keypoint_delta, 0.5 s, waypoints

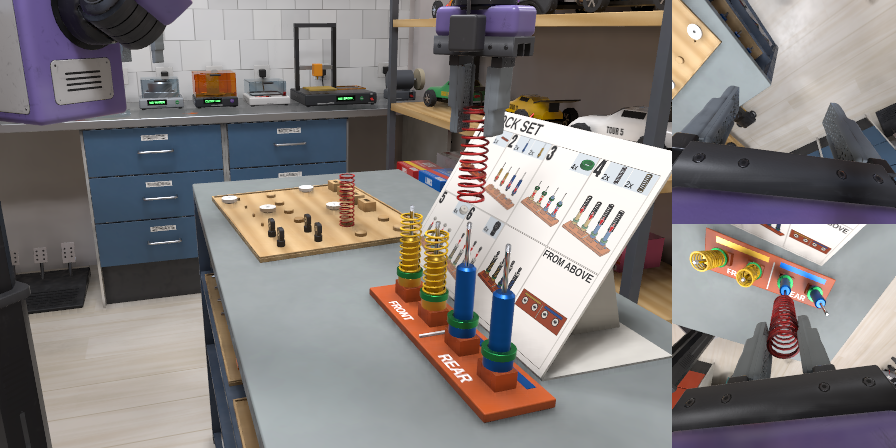R 158 102 674, -1 100 1, 74 1 -67, 31. L -464 66 1483, 0 100 0, -88 0 48, 94. Base. Camera 1220, 0 31 95, 100 0 0

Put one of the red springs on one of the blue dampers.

R499592497525501480478500521 L500501501 B500500500
